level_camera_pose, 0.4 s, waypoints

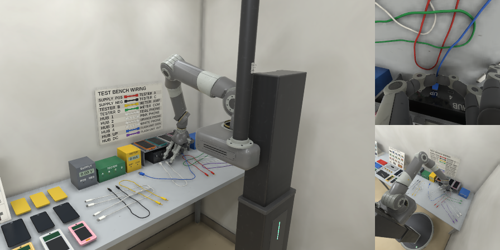R -38 685 1591, -4 97 24, -68 15 -72, 0, tips 0 -14 158, 30 118 163, 0 8 160, -30 115 164. Base. Camera 721, 0 30 96, 100 -1 0
R491671648496597524432515428000t500500500i500500500m500500500r500500500 B500500500

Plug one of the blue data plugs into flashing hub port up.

R490671648496597524433516428000t500506497i500501499m500492495r500499501
